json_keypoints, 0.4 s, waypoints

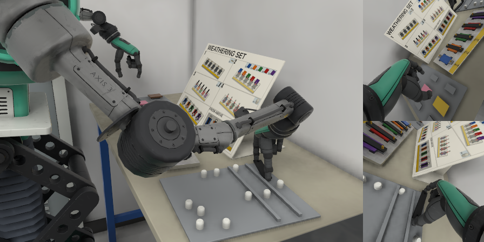R 552 -194 19, 0 0 -100, 36 93 0, 61, tips 15 -6 124, 15 97 125, 7 44 71, -10 41 63, -22 40 57. L 371 386 155, 0 0 -100, -86 50 0, 35, tips 15 -12 124, 15 -81 126, 7 -43 74, -10 -40 66, -21 -39 60. Base. Camera 65 -768 413, 39 85 -35, 91 -41 0
{"right": {"points": [552.7, -193.3, 138.8, 537.7, -231.4, 18.9, 567.0, -155.7, 18.7], "thumb": [15.0, -5.8, 124.1], "index": [15.1, 97.2, 125.4], "middle": [6.7, 43.7, 70.8], "ring": [-9.9, 40.9, 63.2], "little": [-21.7, 39.7, 57.4]}, "left": {"points": [370.7, 385.7, 275.2, 347.1, 399.6, 155.2, 394.6, 371.8, 155.2], "thumb": [14.9, -12.2, 124.3], "index": [15.4, -81.2, 125.7], "middle": [6.6, -43.3, 73.9], "ring": [-9.8, -40.4, 65.8], "little": [-21.4, -38.9, 59.6]}, "base": [0.0, 0.0, 0.000]}

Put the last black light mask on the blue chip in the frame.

{"right": {"points": [561.0, -185.4, 138.5, 543.7, -213.7, 18.5, 577.8, -156.7, 18.5], "thumb": [15.1, -0.9, 125.0], "index": [15.1, 93.2, 126.1], "middle": [6.6, 43.7, 70.7], "ring": [-10.0, 40.1, 64.1], "little": [-21.5, 39.7, 57.3]}, "left": {"points": [370.2, 385.7, 274.7, 346.5, 399.7, 154.6, 394.3, 371.8, 154.7], "thumb": [15.1, -11.8, 124.3], "middle": [6.6, -43.3, 74.0], "ring": [-9.9, -39.9, 65.2], "little": [-21.2, -38.9, 59.6]}, "base": [0.3, 0.0, 0.000]}
